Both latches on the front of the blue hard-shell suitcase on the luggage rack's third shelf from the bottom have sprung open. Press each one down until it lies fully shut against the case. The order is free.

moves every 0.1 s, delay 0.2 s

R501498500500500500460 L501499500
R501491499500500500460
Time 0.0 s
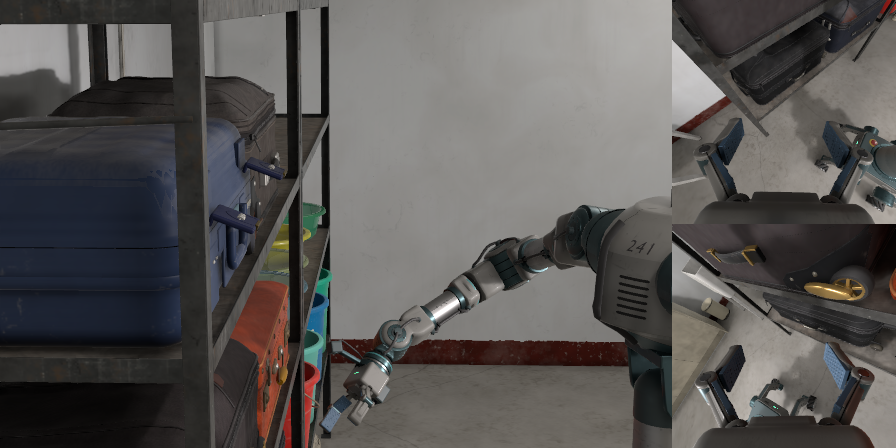C511 R502697742450556433450544574096e594635815 L533697588441561553571507570096e645661562

R501480496500500501460
R501466494501501501460
R500454492502501501460
R500447491502501502460
R501446490502501502500
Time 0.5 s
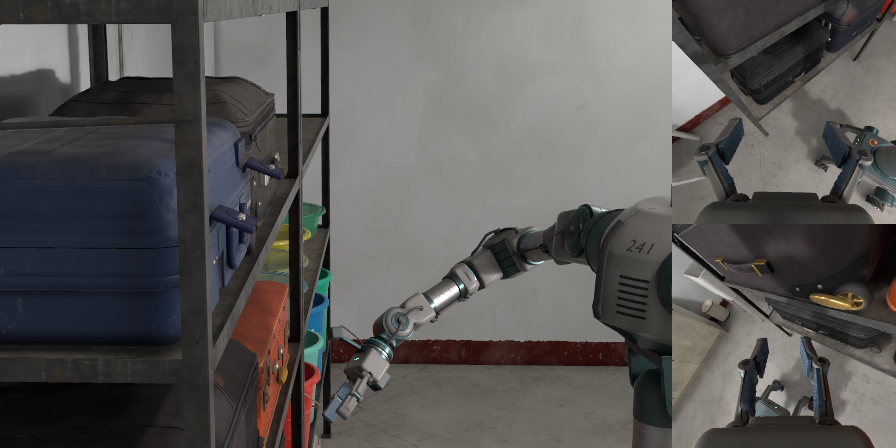C511 R502686740449556434450543575036e593630817 L533697589441561553571507570096e645661562

R501447490502502502500
R500447491502502503500
R500447491502502503500
R500447490503502503500
R500447490503502503500
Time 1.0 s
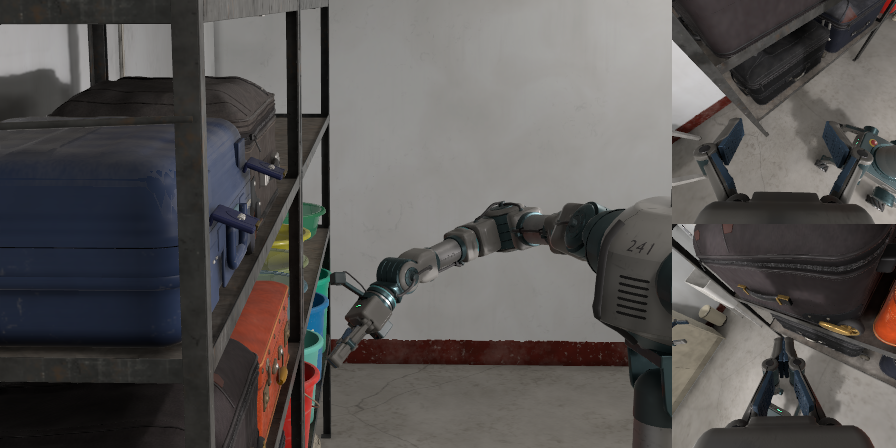C511 R501656735444556439451537579000e592615820 L533697588441561553571507570096e645661562

R500447491503502504500
R500447491503503504500
R500447491504503504500
R499447491504503504500
R499447491504502504500
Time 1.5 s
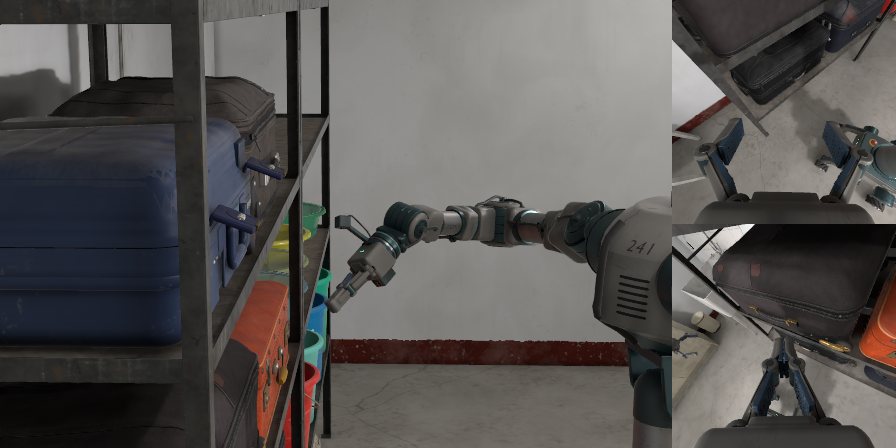C511 R501631730438556445452529583000e589614819 L533697588441561553571507570096e645661562

R500447491504502504500
R500447491504503504500e466496480
R500447491504504505500
R500447491504504505500
R500447491504503504500
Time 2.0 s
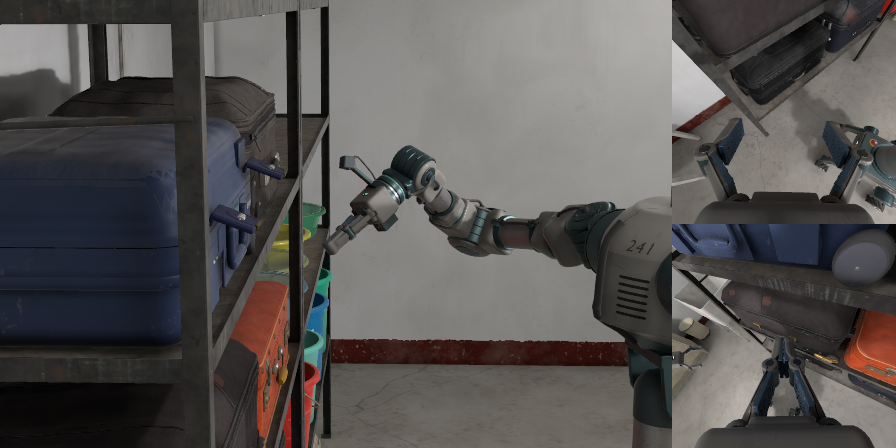C511 R500602726432555452455519587000e574616811 L533697588441561553571507570096e645661562

R500447491504503505500
R500447492505503505500
R500447492505504505500
R501450492504504505500
R501458493503503505500
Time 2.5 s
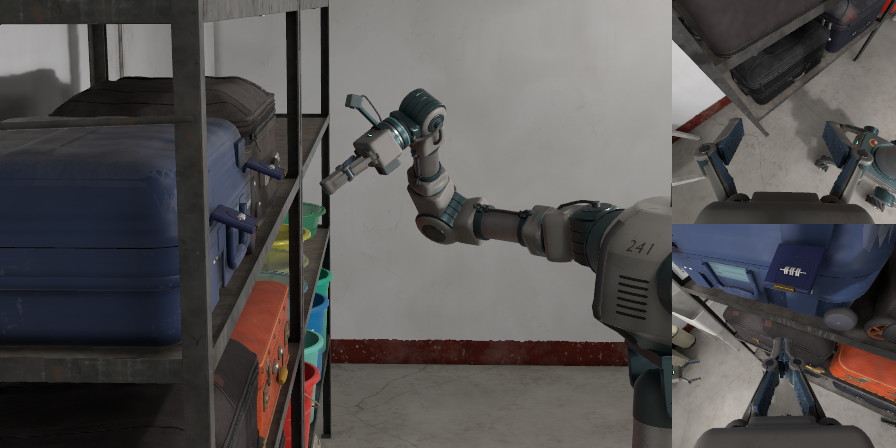C511 R499574721425553461459508591000e556605796 L533697588441561553571507570096e645661562

R500467496503502504500
R500476498
R501486500501501501500
hold
R501498502
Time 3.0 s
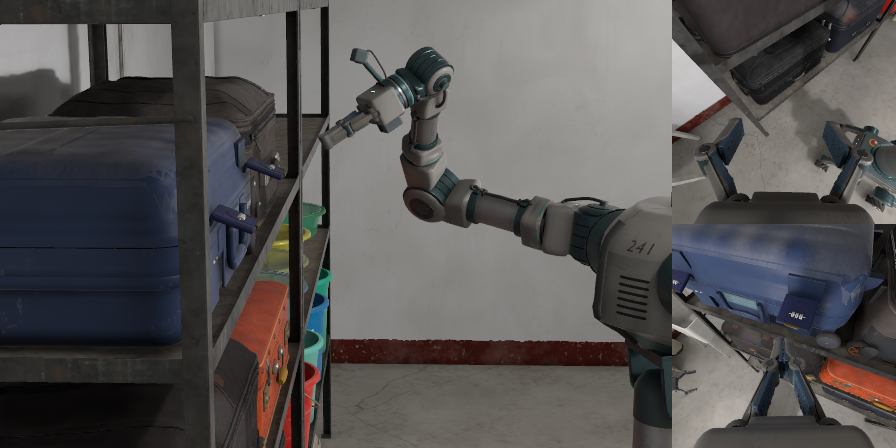C511 R499556718420551468462500593000e549591785 L533697588441561553571507570096e645661562

hold
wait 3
R503498502
hold
hold
hold
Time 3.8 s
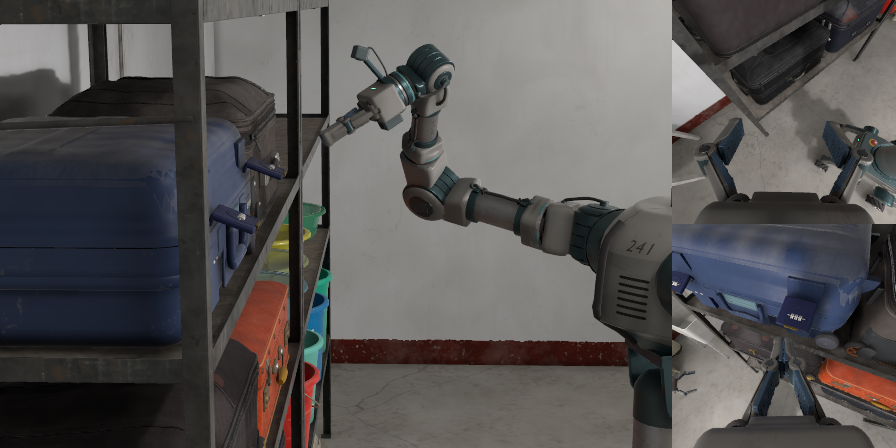C511 R499556718420550468463500593000e549591785 L533697588441561553571507570096e645661562

R491502499
R481506497
R474511495
R472516495
R477523496
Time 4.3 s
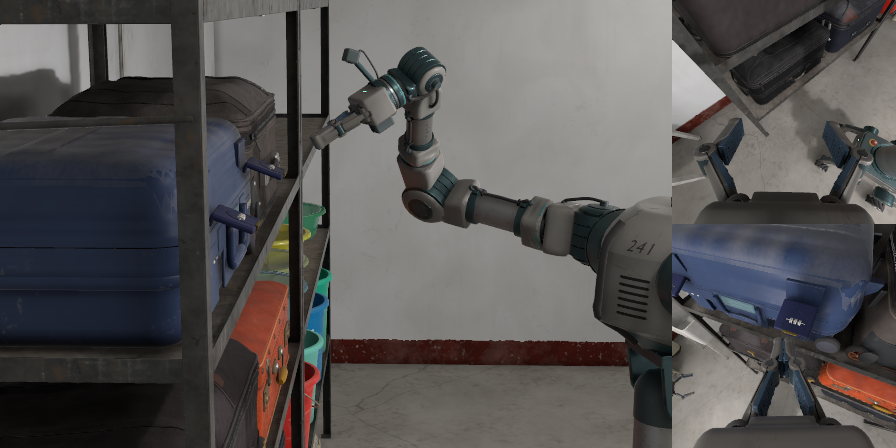C511 R494558717420551468463500593000e549592784 L533697588441561553571507570096e645661562

R483528498
R487530500
R487530501500500501500
R481526502
R474521503
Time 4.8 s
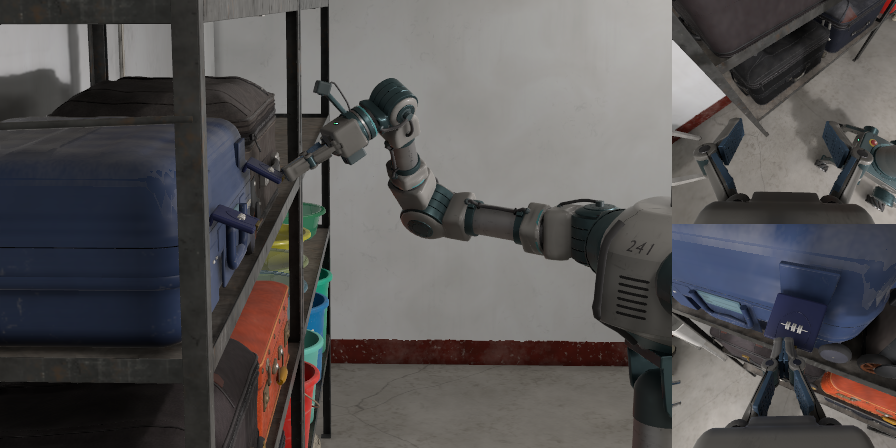C511 R482572715420550468463500593000e548600784 L533697588441561553571507570096e645661562

R472520502
R474519502
R484512502
hold
R492506502
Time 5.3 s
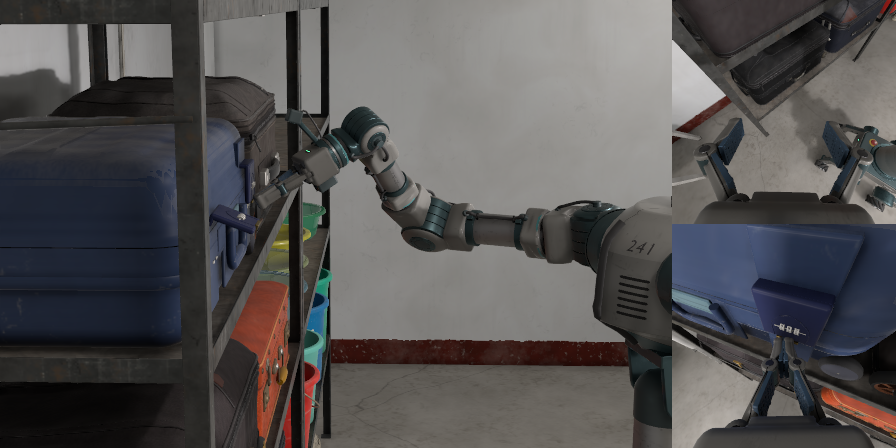C511 R471583715420550467462500593000e548607784 L534696588441561553571507570096e645661562

hold
R495505501
R504504499
R515501494
R527493483
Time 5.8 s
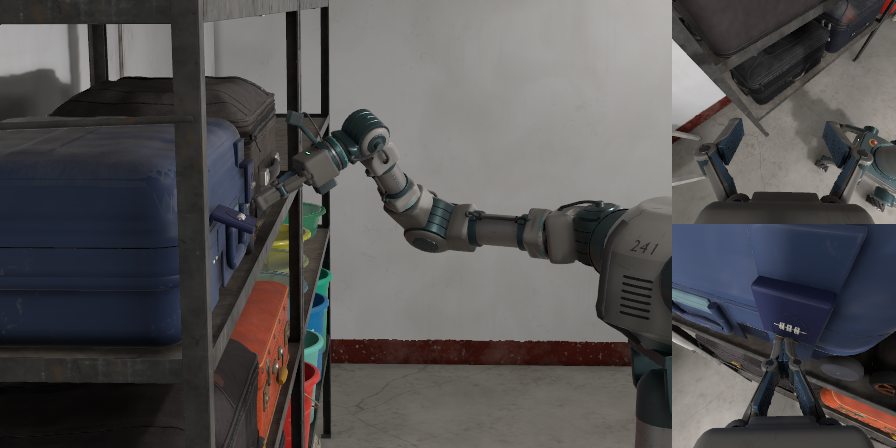C511 R471583715419549468463499593000e548608784 L534697588441561553571507570096e645661562

R537486472
R535484463
R528483457
R520484454
R516486453
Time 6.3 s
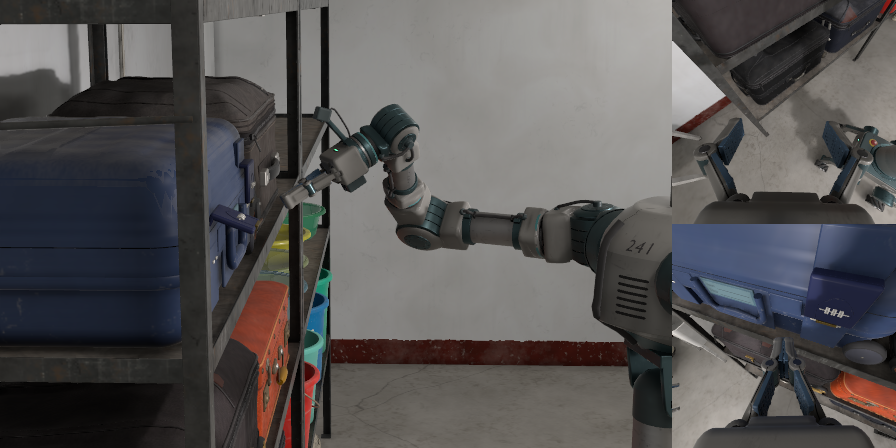C511 R484580702419550468463500593000e545605780 L533696589441561553571507570096e645661562

R513485452
R512485452
R511485453
R509485453499499501500
R507486453
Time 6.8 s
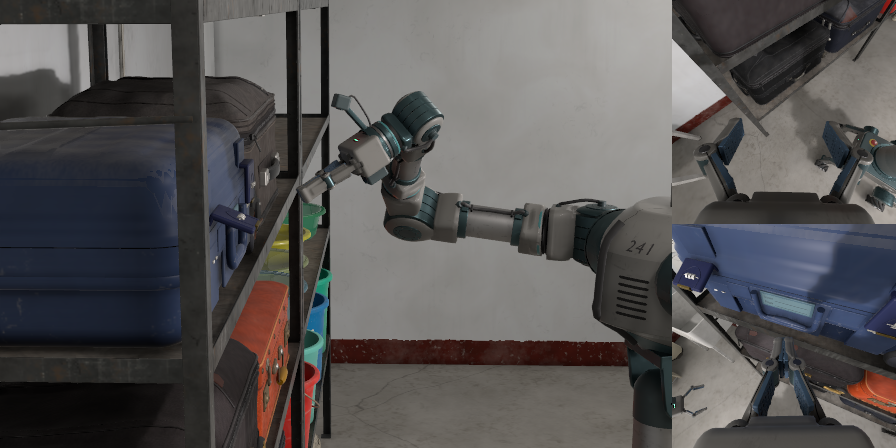C511 R492572676420550468463499593000e538596758 L533697588441561553571507570096e645661562

R505486453
R504487453
R504487452
R502487452
R501488454
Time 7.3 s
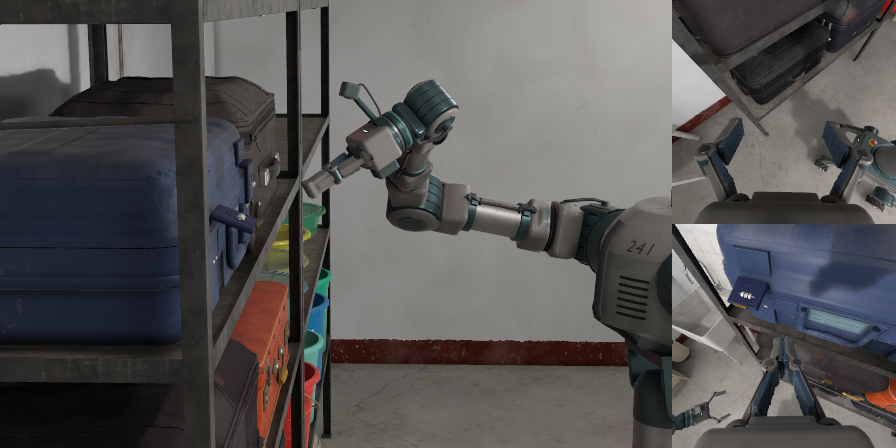C511 R495565646420550468462500593000e539584730 L533697588441561553571507570096e645661562

R500490459
R500491465
R500493476
R500495486
R499497495
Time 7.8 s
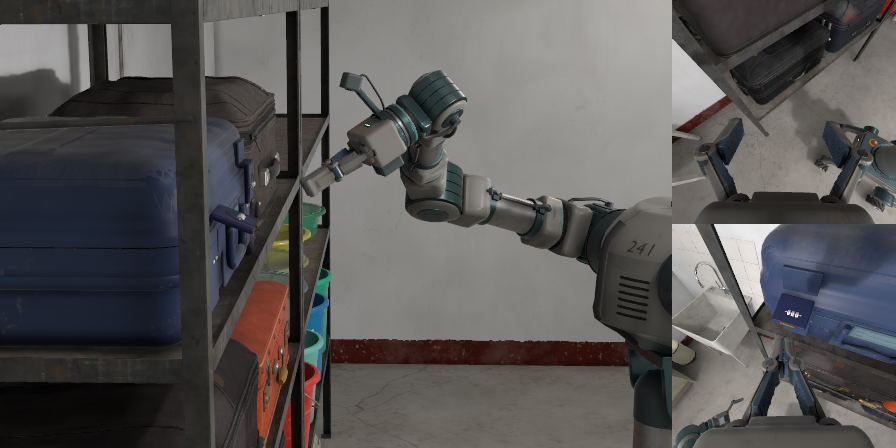C511 R495561626420550468462499593000e544578713 L533697588441561553571507570096e645661562

hold
hold
hold
hold
R502498502
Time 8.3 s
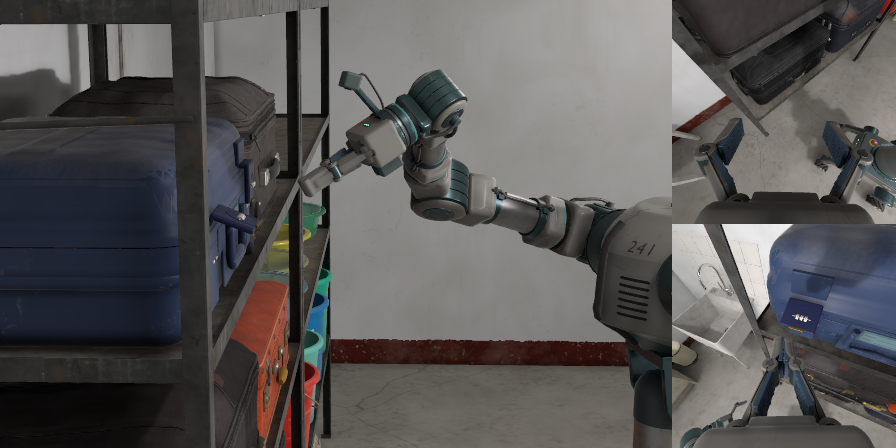C511 R495561623420550467462500593000e546576709 L533697588441561553571507570096e645661562

hold
R502497503 L501498501
hold
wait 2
R492501501
R482505501
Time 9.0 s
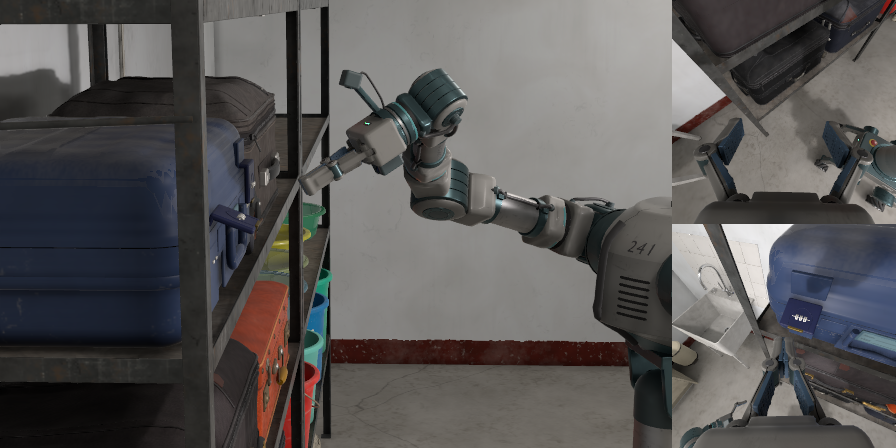C511 R495560623420550467462500593000e546576709 L533697588441561553571507570096e645661562

R474510501
R472514501
R478520501
R485526502
R489529503
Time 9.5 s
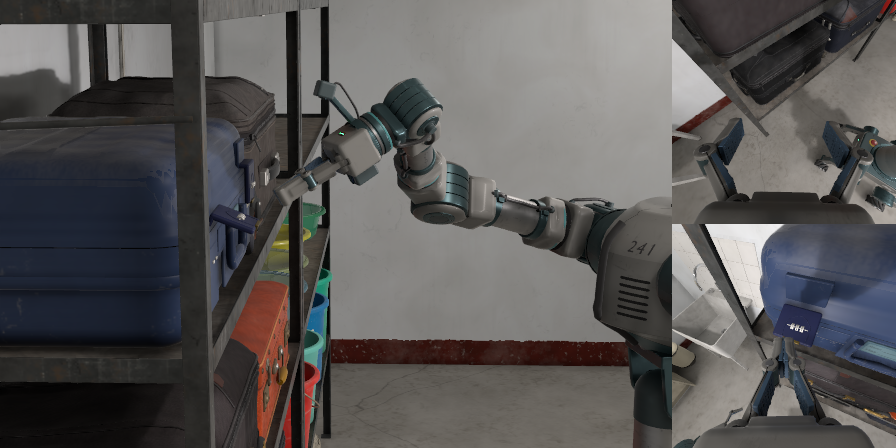C511 R485565622420550467462500593000e546578708 L533697588441561553571507570096e645661562

R488528503
R482525503
R476520503
R473519503
R475518503
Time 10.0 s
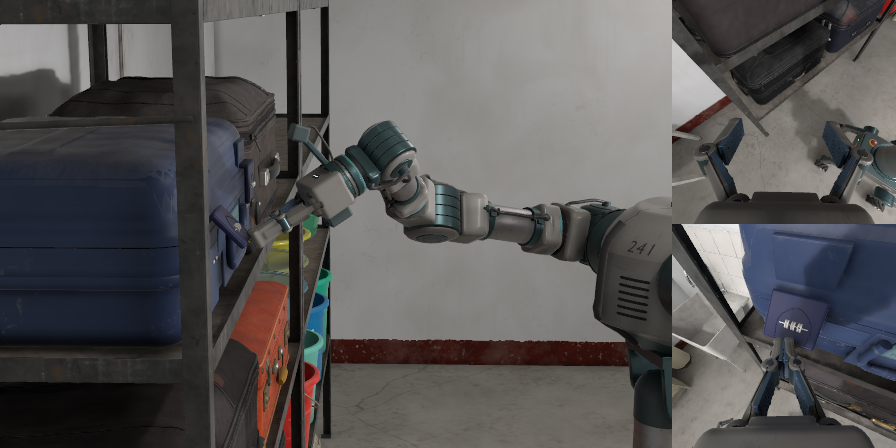C511 R474581622420550467462500593000e543588709 L533697588441561553571507570096e645661562

R486511503
R492507504
hold
hold
R503503504
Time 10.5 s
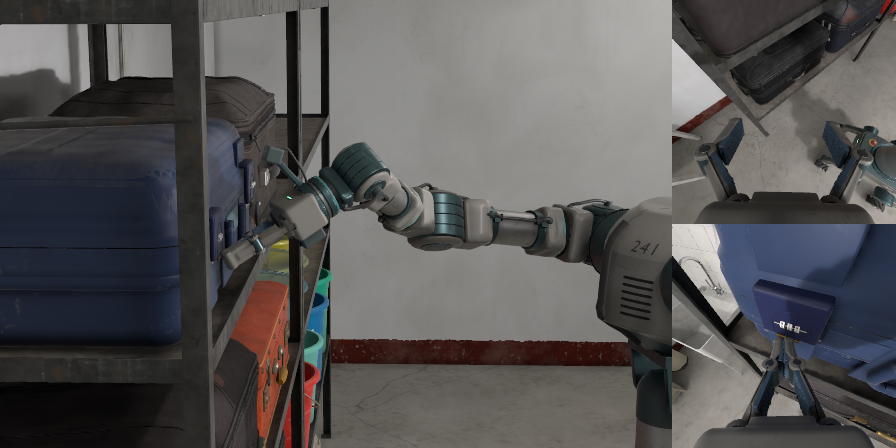C511 R468586622419549467462500592000e543590708 L534696588441561553571507570096e645661562

R513502503500501499540
R527496501500500499540
R540488500500500499540
R546482500500500500540
R544479500500500500540
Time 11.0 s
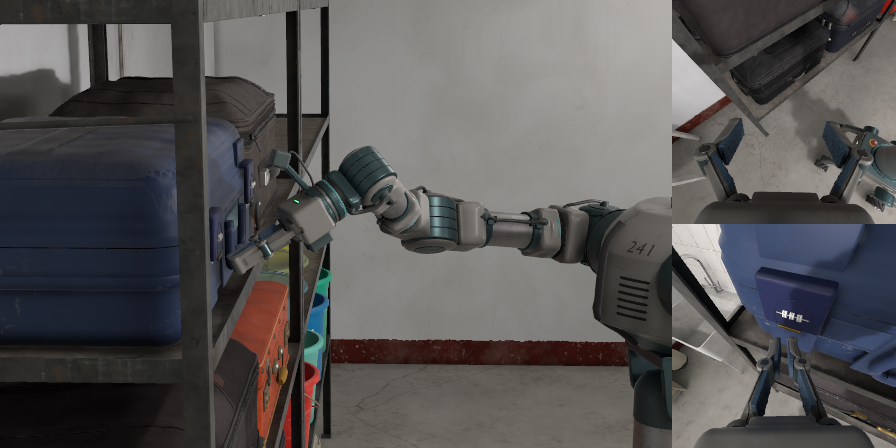C511 R472587622420549467462500593016e542591711 L533697588442561553571507570096e645661562

R536479500500500500540e503493494
R528481500500500499529
R521484500
R515487500
R509492501
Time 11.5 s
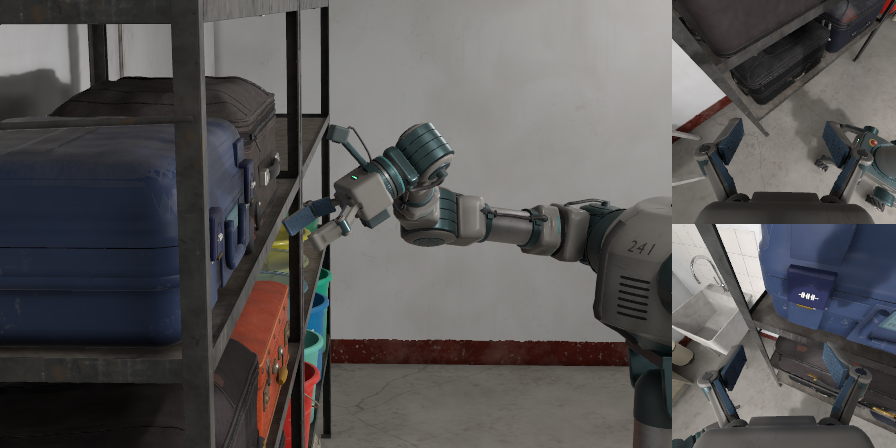C511 R492578622420549467462500592096e542588712 L533697588441561553571507570096e645661562

R504496502
hold
hold
hold
hold
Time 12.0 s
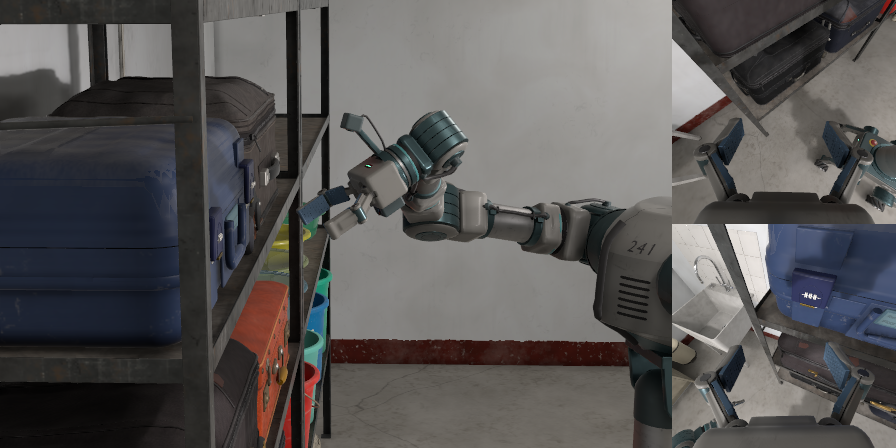C511 R495575622420550467462500592096e543586711 L533697588441561553571507570096e645661562

hold
hold
hold
hold
hold
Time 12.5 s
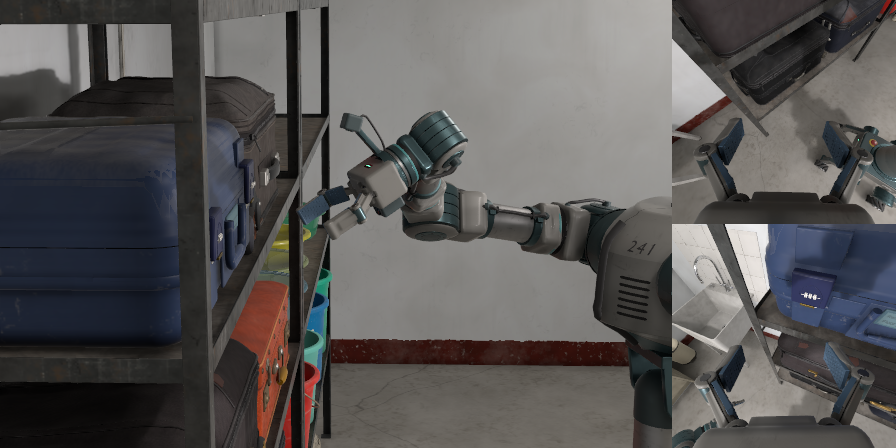C511 R495575622420550467462500592096e543586711 L533697588441561553571507570096e645661562

hold
hold
hold
hold
hold
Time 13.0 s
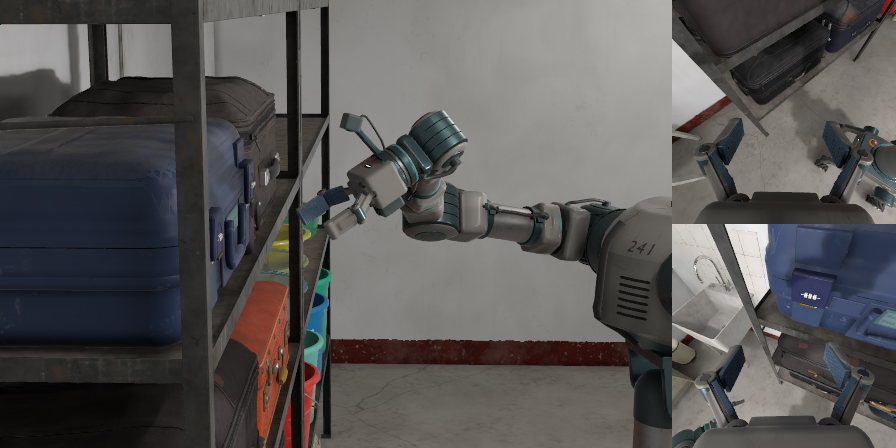C511 R495575622420550467462500592096e543586711 L533697588441561553571507570096e645661562

done
